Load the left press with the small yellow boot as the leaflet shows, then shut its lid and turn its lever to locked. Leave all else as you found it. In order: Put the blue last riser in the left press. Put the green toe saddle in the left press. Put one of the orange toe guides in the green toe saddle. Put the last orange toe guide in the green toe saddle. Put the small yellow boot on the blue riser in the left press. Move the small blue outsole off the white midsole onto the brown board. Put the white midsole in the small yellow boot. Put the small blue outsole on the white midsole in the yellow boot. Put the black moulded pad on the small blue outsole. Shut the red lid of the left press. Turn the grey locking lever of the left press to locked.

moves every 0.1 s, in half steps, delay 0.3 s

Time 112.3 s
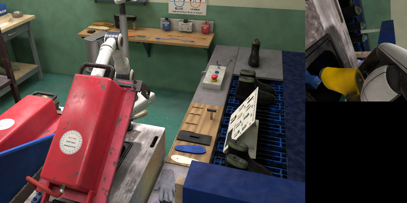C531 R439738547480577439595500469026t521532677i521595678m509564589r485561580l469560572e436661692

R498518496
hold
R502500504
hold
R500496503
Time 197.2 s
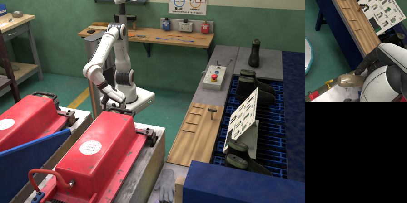C531 R438742622483598491597519516045t521519677i521609677m509562605r486557594l469556585e440652715

R505402507500506500500
R505416507503506500500
R505434504503504500500i500501500
R503456500
R502474501502502501500
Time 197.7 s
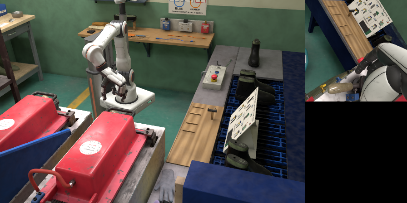C531 R440717625483598490598518510052t521516676i521616678m509562605r486557594l469556585e442651723

R502488501
hold
hold
hold
hold
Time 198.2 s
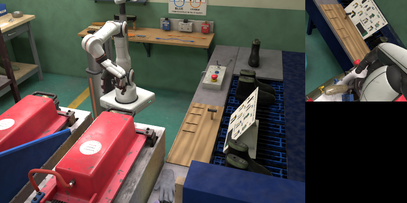C531 R440709625483598492598518508052t521516676i521617678m509562605r486557594l469556585e442651723

hold
R500500500
hold
hold
hold
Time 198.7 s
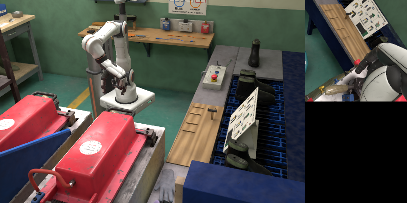C531 R440709625482598492598518508052t521516676i521617678m509562605r486557594l469556585e442651723

hold
hold
hold
hold
hold
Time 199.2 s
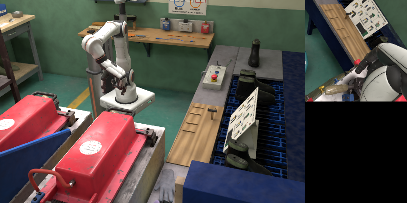C531 R440709625482598492598518508052t521516676i521617678m509562605r486557594l469556585e442651723

done
